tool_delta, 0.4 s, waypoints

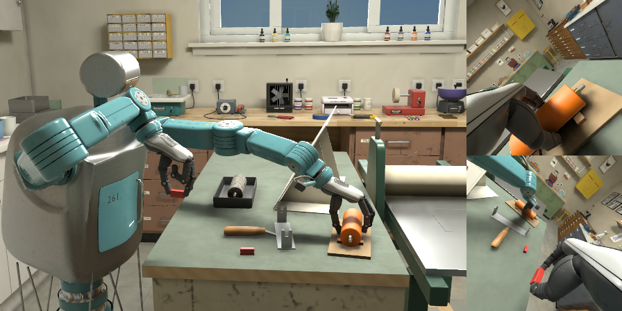R -134 349 1144, 0 100 0, 94 0 -34, 18, tips 16 23 124, 15 66 126, 7 45 62. L 301 480 1226, 17 98 -4, -95 18 27, 46, tips 15 -13 124, 21 -74 126, 4 -74 125. Base. Camera 511, 0 23 97, 100 1 0

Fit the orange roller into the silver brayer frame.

R500500499500500501485t500512497i502486496m500500500 L500500500499500499482t501486498i500509498m500505499 B500500500
